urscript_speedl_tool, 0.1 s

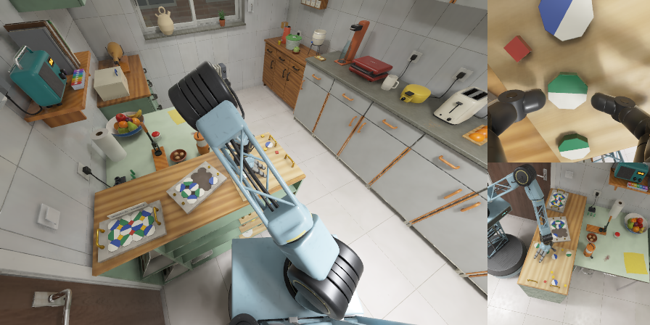R 1 873 602, 0 100 0, 100 0 0, 53, tips 0 -39 162, 30 122 159, 0 37 164, -30 125 157. Base. Camera 908, 0 79 62, 100 0 0

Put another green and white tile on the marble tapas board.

speedl(in_tool([-0.005, 0.005, 0.037, 0.00, 0.00, 0.00]), a=5)
rq_move(167)
set_thumb([0.000, 0.000, 0.000])
set_index([0.000, 0.000, 0.000])
set_middle([0.000, 0.000, 0.000])
set_ring([0.000, 0.000, 0.000])
set_base([0.000, 0.000, 0.00])
